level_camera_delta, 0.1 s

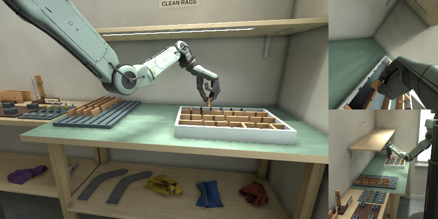R 212 182 813, 8 99 -10, 100 -8 -3, 4, tips 19 44 149, 31 67 150, 8 67 150, -13 46 71. Base. Camera 295, 0 28 96, 100 2 0

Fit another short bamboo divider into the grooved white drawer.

R518505512499511499496t502516495i498491497m499492497r500500500 B500500500
